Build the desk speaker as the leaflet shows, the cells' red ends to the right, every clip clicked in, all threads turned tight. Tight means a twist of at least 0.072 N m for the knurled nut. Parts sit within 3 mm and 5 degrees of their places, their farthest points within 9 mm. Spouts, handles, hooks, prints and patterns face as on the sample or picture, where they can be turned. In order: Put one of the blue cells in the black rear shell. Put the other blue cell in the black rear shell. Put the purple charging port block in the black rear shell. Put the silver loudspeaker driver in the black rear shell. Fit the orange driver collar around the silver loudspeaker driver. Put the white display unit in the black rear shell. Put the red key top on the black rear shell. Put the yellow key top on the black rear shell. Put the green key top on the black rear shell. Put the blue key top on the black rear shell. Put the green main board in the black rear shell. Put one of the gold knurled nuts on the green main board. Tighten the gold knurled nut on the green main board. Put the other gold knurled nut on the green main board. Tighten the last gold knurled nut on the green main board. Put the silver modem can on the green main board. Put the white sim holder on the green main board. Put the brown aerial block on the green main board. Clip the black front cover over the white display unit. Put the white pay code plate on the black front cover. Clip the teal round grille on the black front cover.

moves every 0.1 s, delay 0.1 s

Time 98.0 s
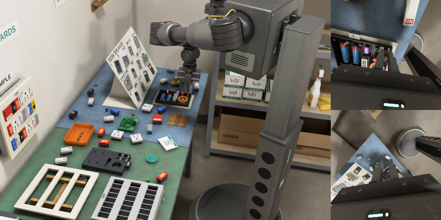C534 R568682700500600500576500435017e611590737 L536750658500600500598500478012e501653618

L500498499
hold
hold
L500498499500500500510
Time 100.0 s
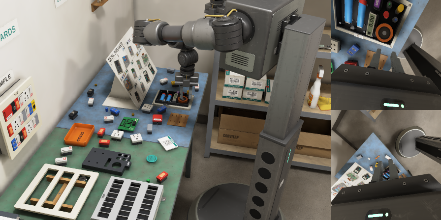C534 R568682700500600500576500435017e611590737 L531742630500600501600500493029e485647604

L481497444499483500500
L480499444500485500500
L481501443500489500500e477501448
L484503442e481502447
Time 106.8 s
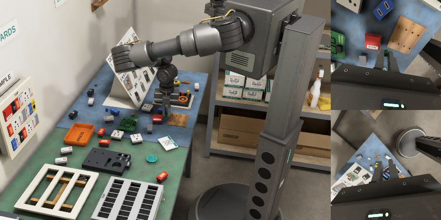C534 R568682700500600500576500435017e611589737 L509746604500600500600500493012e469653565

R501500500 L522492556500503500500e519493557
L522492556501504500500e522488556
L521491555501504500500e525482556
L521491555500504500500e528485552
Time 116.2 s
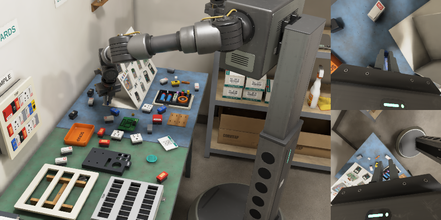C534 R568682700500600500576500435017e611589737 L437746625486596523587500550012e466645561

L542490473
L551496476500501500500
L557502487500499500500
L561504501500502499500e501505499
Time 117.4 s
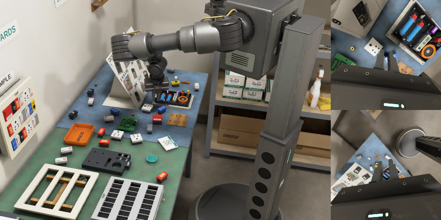C534 R568681700500600500576500435017e611589737 L497743631495597525598500519012e468647569

L554490532500514500500e519500550
L554491532501515500500e522499550
L553496531501515500500e525503546
L549502529501515499500e526508539
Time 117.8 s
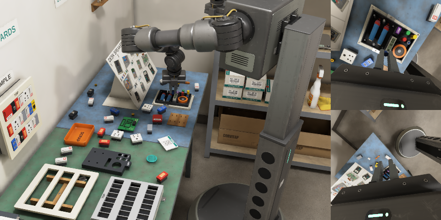C534 R568682700500600500576500435017e611589737 L519740644500597526600500500012e476647589

L538511522501514499500e522512527
L524518513502511500500
L511516506502507500500
L504511502501504500500
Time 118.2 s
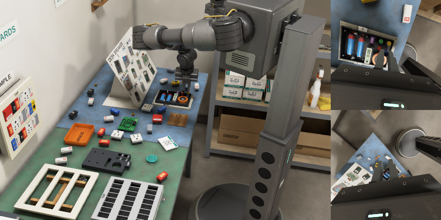C534 R569682700500600500576500435017e611589737 L534743653505596526598500481012e485652601

hold
hold
hold
L500505500
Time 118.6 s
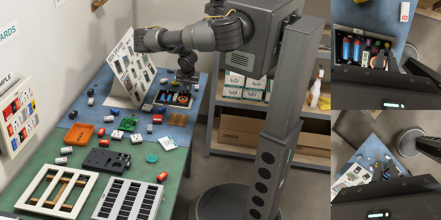C534 R568681700500600500576500435017e611589737 L535746653506596527598500478012e485654601

L499511500
L500515499
L500514500
L500513501
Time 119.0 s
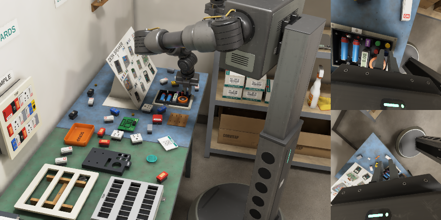C534 R568681700500600500576500435017e611589737 L535749653506596527598500478012e486656600

L501512502
R500501502 L501513502
hold
hold
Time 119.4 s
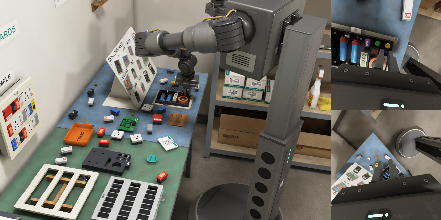C534 R569681699500600501576500435017e611589737 L535750653505596528598501478012e486657600

L501506501
L501500500
L501499500
L501498500
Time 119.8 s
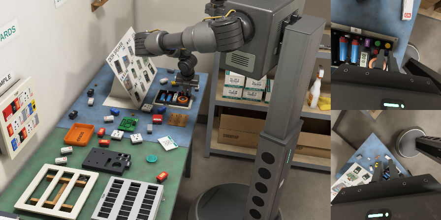C534 R569682700500600500576500435017e611590737 L535750653506596527598500478012e486657600

L500498499
hold
R500500499
L500498500500500500510
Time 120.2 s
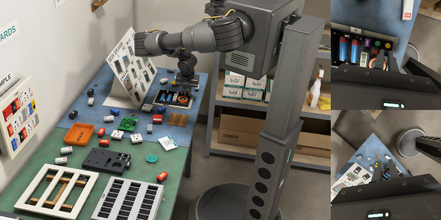C534 R569681700500600500576500435017e611589737 L535750653506596527598500478012e486657599

L500498500500500500506
hold
L500499499
L499497499e499494503
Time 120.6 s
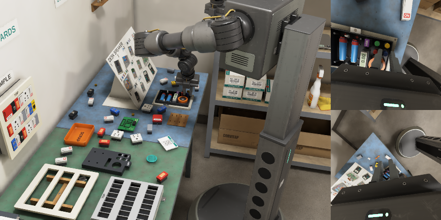C534 R569681700500600500576500435017e611589737 L535750653506596527598500478018e486657599

L500493499499501500500
L499488498499506502500
L496484496499512504500
L491485491498517505500
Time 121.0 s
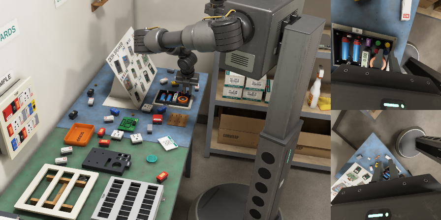C534 R568682700500600500576500435017e611590737 L535747653506596526597501476018e485654601

L484487486497519505500
R500500500 L476491479497520505523
L470495473497520505500
L465498468497520505500e479482474
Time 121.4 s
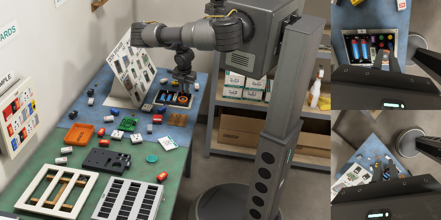C534 R569682700500600500576500435017e611590737 L529742648505597522588506453018e481647599

L462499465497521505500
L462499465498520505500
L461500464497520505500
L461500465497520504500
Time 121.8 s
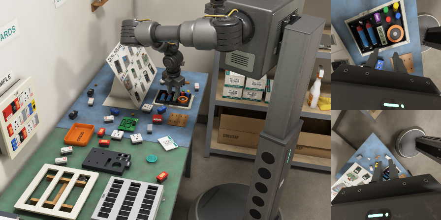C534 R569682700500600500576500435017e611590737 L515741635504598517571510430041e473640587

L461500465497521504500e485485466
L461500465497521503500e487485466
L461500465497520503500e489491463
L460500464497520503500e490497457
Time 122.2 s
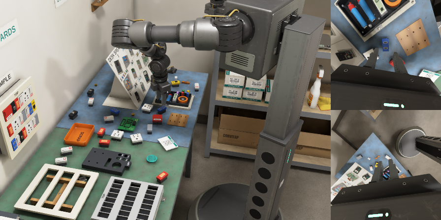C534 R568682700500600500576500435017e611590737 L500741621503599513548510413041e467635573

L461500464497521503500e492498458
L462500465497521503500e495500461
L463501467497520503500e497499467
L468503471496520502500
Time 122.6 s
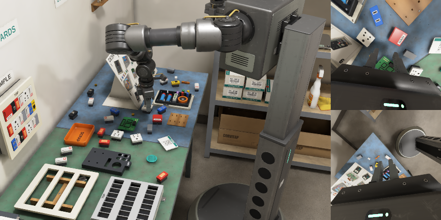C534 R569682700500600500576500435017e611590737 L484741607502600508521507403041e464634556

L473506476496521502500
L481509482497520502500e500505488
L487512488497519502500e501511493
L493512493497514501500
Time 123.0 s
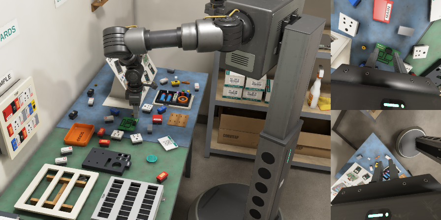C534 R569682700500600500576500435017e611590737 L473743597501600503493503400041e463634549

L496508497498510501500
L499505499
hold
L501500500500500500500
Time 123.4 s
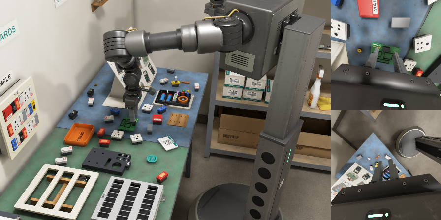C534 R568682700500600500576500435017e611590737 L471747595500600500478500402041e464637549

hold
hold
L499505499500500500493
L499511499
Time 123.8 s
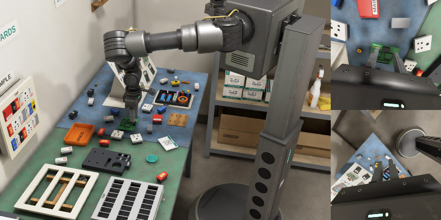C534 R569682700500600500576500435017e611590737 L471747595500600500478500402041e464637549

L499516499
L499517500
L500514500
L500509501
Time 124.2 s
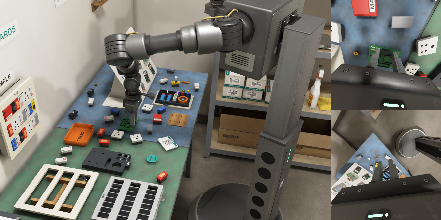C534 R569682700500600500576500435017e611590737 L471753594500600500478500402034e464640550

hold
hold
hold
L500500499500500500466
hold
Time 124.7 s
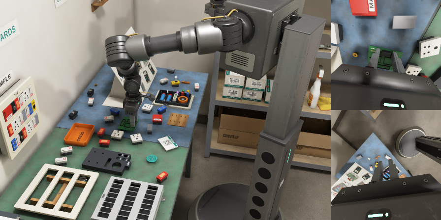C534 R569682700500600500576500435017e611590737 L471755595500600500478500402034e465642551

hold
hold
hold
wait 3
L500493500
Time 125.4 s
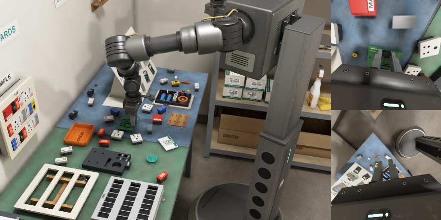C534 R569682700500600500576500435017e611590737 L471755594500600500478500402023e465642550

L501484501
L504474505
L509468511
L518471524
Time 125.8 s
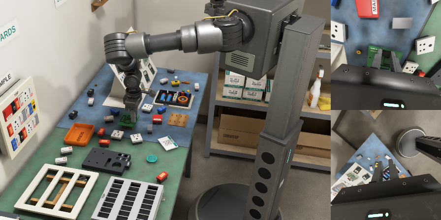C534 R568682700500600500576500435017e611590737 L472748595500600500478500402023e464639550

L527480536e502491537
L534490545e505496548
L536494549
L537497549
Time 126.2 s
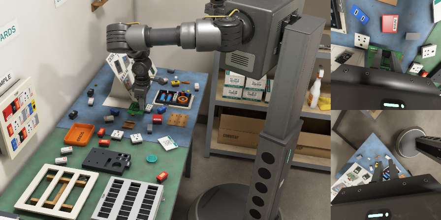C534 R569682700500600500576500435017e611589737 L482741610500600500478500402023e464634561

L536498547
L537497548
L537497549
L537497549e526502552
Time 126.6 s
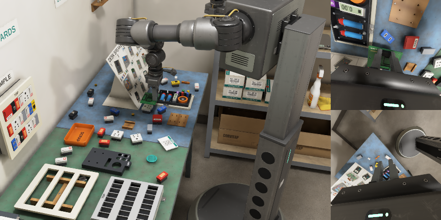C534 R568682700500600500576500435017e611589737 L497739629500600500478500402023e470637582

L537498548
L534502545
L529508538
L519516525
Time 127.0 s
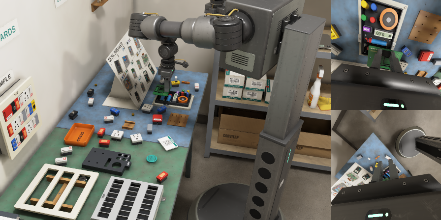C534 R569682700500600500576500435017e611589737 L511740648500600499478499402023e481639602

L510521513
L503518504
L500511501
L499505500
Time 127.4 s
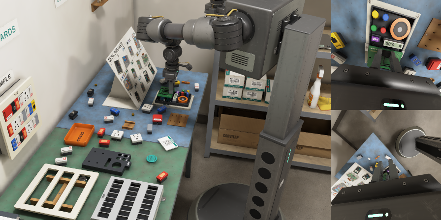C534 R569682700500600500576500435017e611589737 L514747653500600500478500402023e488645608

hold
hold
hold
hold
L500506500
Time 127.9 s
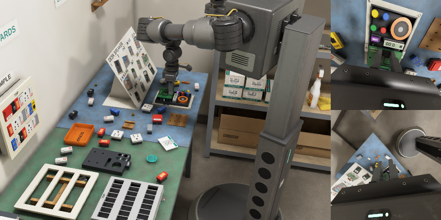C534 R569682700500600500576500435017e611589737 L514748653500600500478500402023e489646608

L500511500
L500514499
L500511499
L500507500
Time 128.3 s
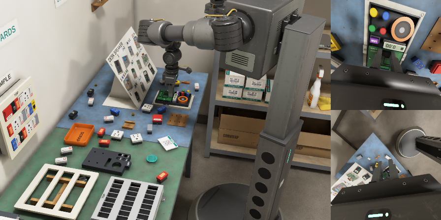C534 R569682700500600500576500435017e611589737 L514752653500600500478500402023e489648608

hold
hold
hold
L500501499500500500510
hold
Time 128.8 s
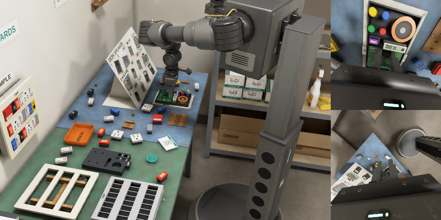C534 R569682700500600500576500435017e611589737 L514753653500600500478500402023e490649608

hold
hold
L500496500
L500490500
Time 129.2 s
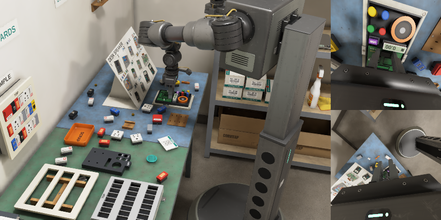C534 R569682700500600500576500435017e611589737 L514753653500600500478500402033e490649608

L499484500500496500500
L497480498500489500500
L494479496500483500497e490486494
L490481492500480500500
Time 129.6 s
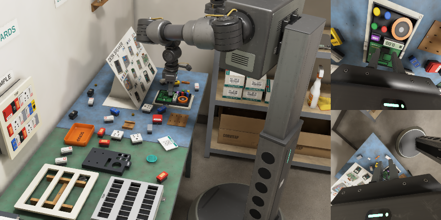C534 R569682700500600500576500435017e611589737 L513746652500600500487500401033e488646607

L484487488500479500500
L479492485500479500500
L475497481500479500500
L473499479500479500500
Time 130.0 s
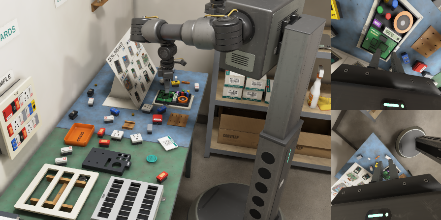C534 R569682700500600500576500435017e611590737 L507742647500600500516500401030e483643602

L472500479500479500500
L471501479500479500500
L471501479500479500500
L471501478500479500500
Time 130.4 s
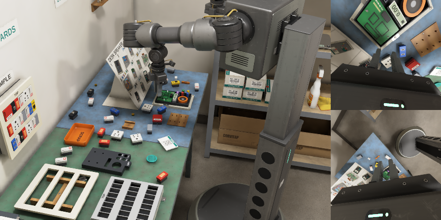C534 R569682700500600500576500435017e611590737 L496742639500600500544500410030e476644591

L471501478500480500500
L471501478500480500500
L471501479500479500500
L471501479500479500500e491497476
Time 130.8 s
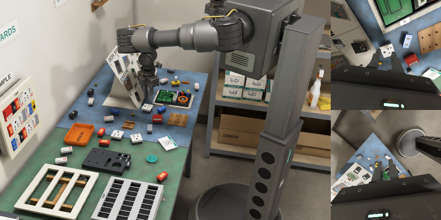C534 R569682700500600500576500435017e611590737 L483742630500600500570500428030e470645577

L472501479500479500500
L473502480500480500500
L476504482500480500500
L480507486500480500500
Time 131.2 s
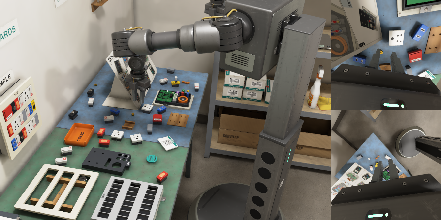C534 R569682700500600500576500435017e611590737 L473743622500600500585500448030e468644570

L486510490500480500500
L490513493500481500500
L495512496500485500500
L498508498500490500500
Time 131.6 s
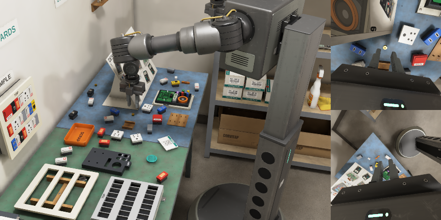C534 R569682700500600500576500435017e611590737 L468747618500600500596500472030e468647566

L500504500
hold
L500500500500500500500
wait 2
L500506500500500500494
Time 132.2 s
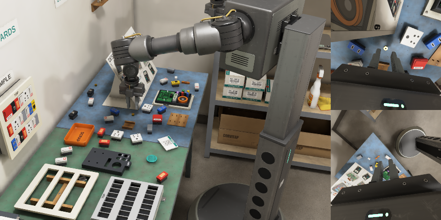C534 R569682700500600500576500435017e611590737 L468749618500600500598500478030e468649565

L500513499
L500521499
L500524499
L500519499
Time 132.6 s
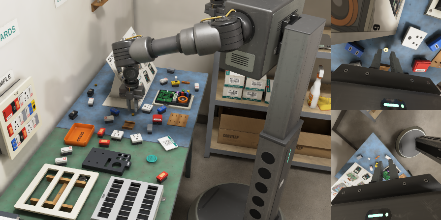C534 R569682700500600500576500435017e611590737 L467753618500600500598500478024e469652566

L500511500
hold
hold
L500500500
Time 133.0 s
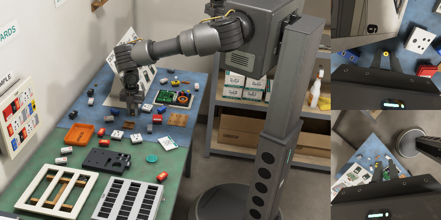C534 R568682700500600500576500435017e611590737 L467759618500600500598500478024e471656567

L500500500500500501476
hold
L500500500500500500500
L500500500
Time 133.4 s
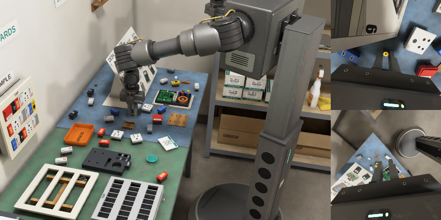C534 R569682700500600500576500435017e611590737 L468759618500600500598500478014e471656567

hold
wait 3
L500494500
L501486500500499500500
L502473502500496500500e493481498
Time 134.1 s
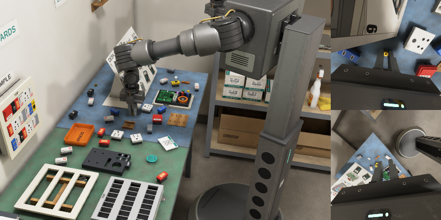C534 R569682700500600500576500435017e611590737 L468757618500600500598500479013e471655567

L505464505500493500500e493479499
L511463513500490500500e496482506
L520470521500488500500e500488514
L529482531500487500500
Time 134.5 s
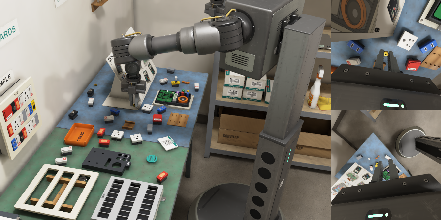C534 R569681700500600500576500435017e611589737 L470744621500600501599500489013e468648566

L535491538499486500500
L539496542499486499500e515497545
L539497543500486499500e518496547
L539496543500486500500
